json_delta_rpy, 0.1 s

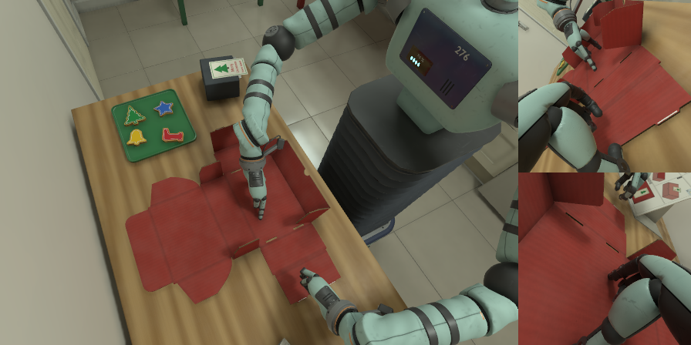R 503 5 10, 0 -1 -100, 34 94 -1, 62, tips 13 -12 102, 13 91 103, 5 36 62. L 497 270 29, 3 -13 -99, -17 98 -13, 25, tips 14 -13 90, 13 -66 91, 5 -36 62. Base. Camera 679 285 759, -25 -41 -87, -89 44 5

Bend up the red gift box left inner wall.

{"right": {"grip": 0.59}, "left": {"position": {"x": -0.5, "y": -2.2, "z": -8.4}, "rotation": {"roll": 0.2, "pitch": 0.0, "yaw": -0.3}}}
